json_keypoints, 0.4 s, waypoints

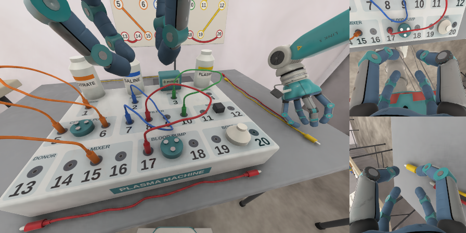R 417 -405 809, -70 -25 -67, 68 -52 -51, 41, tips 0 -27 123, 27 0 123, 0 27 123, -27 0 124. L 285 30 1028, 3 -20 -98, 81 -56 14, 40, tips 0 27 123, 27 0 123, 0 -27 123, -27 0 123. Base. Head 0 41. Camera 161 0 1052, 75 0 -66, 0 -100 0
{"right": {"points": [500.4, -375.4, 889.5, 396.2, -389.4, 824.3, 437.6, -421.1, 793.1], "thumb": [0.0, -26.8, 123.2], "index": [26.8, 0.0, 123.5], "middle": [0.0, 27.3, 123.2], "ring": [-26.9, 0.0, 123.5]}, "left": {"points": [280.8, 54.5, 1145.3, 309.2, 13.2, 1032.1, 260.1, 47.3, 1023.5], "thumb": [0.0, 26.9, 123.1], "index": [26.8, 0.0, 122.8], "middle": [0.0, -26.9, 123.0], "ring": [-26.9, 0.0, 123.2]}, "base": [0.0, 0.0, 0.000], "head": [0.001, 0.716]}

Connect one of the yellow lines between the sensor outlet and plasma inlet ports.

{"right": {"points": [474.1, -385.3, 865.7, 376.3, -404.7, 796.0, 403.4, -425.6, 775.3], "thumb": [0.0, -19.8, 120.6], "index": [16.8, 0.0, 119.9], "middle": [0.0, 17.6, 119.7], "ring": [-16.4, 0.0, 120.0]}, "left": {"points": [280.6, 54.4, 1145.5, 309.1, 13.1, 1032.3, 259.9, 47.2, 1023.7], "thumb": [0.0, 27.0, 123.1], "index": [26.9, 0.0, 122.8], "middle": [0.0, -27.0, 122.9], "ring": [-27.0, 0.0, 123.2]}}
